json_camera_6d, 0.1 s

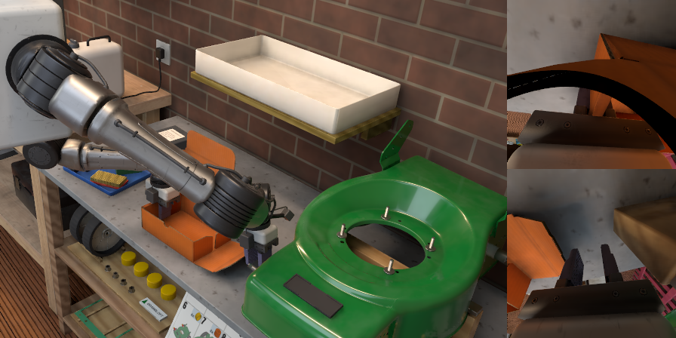R 12 230 1406, 5 92 39, 74 23 -63, 32. L -266 127 1634, -8 86 50, 74 38 -55, 9. Base. Camera 960, 8 -87 -49
{"right": {"position": [0.012, 0.230, 1.406], "rotation": [0.669, -0.320, 0.671, 0.742, 0.227, -0.632], "gripper": 0.032}, "left": {"position": [-0.266, 0.127, 1.634], "rotation": [0.664, -0.326, 0.673, 0.743, 0.382, -0.549], "gripper": 0.009}, "base": [0.000, 0.000, 0.000]}

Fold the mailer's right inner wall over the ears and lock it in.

{"right": {"position": [-0.001, 0.218, 1.410], "rotation": [0.662, -0.328, 0.674, 0.749, 0.248, -0.614], "gripper": 0.053}, "left": {"position": [-0.269, 0.133, 1.635], "rotation": [0.664, -0.326, 0.673, 0.744, 0.381, -0.549], "gripper": 0.006}, "base": [0.000, 0.000, 0.000]}
